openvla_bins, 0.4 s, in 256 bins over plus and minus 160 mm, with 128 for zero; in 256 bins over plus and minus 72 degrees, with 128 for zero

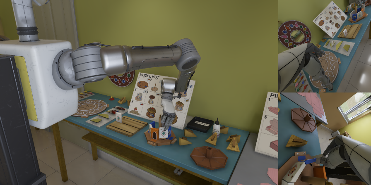R 138 186 1109, -28 92 27, 18 32 -93, 0, tips 17 40 134, 18 60 135, 7 48 68, -11 46 60. L -498 -25 1400, 3 94 33, -91 16 -39, 104, tips 9 10 133, 25 -112 135, 6 -113 135, -11 -113 131. Base. Camera 650, -3 -94 -33

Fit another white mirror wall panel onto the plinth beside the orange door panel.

127 130 132 128 128 128 0 128 128 128 128 128 128 128 128 128 128 128 128 128 128 128 128 128 128 255 128 128 128 128 128 128 128 128 128 128 128 128 128 128 128
